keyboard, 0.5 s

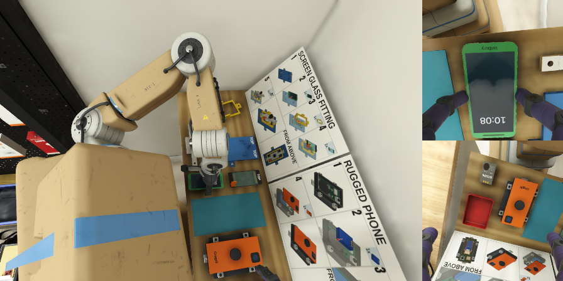R 186 489 -102, 0 100 0, -36 0 93, 126, tips 0 -74 146, 0 74 147. L 76 760 224, 0 100 0, -9 0 100, 53, tips 0 34 146, 0 -36 146. Base. Camera 792, 11 89 45, 99 -12 0

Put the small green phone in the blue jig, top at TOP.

L> d41 r35 w61 q1 x15
